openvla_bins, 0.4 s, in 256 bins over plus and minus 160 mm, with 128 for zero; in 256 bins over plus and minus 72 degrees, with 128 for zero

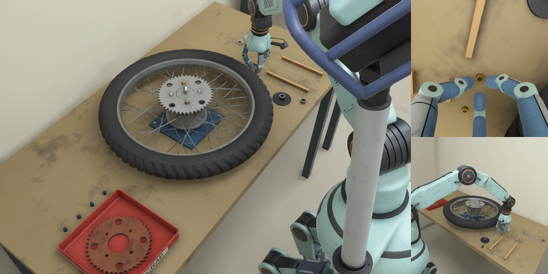R 185 -259 1610, 1 65 76, -78 48 -40, 20, tips 0 -18 146, 16 9 147, -15 9 146. Base. Camera 1083, -1 -66 -75

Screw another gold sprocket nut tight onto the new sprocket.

127 138 139 128 130 130 35 128 128 128 128 128 128 128 128 128 128 128 128
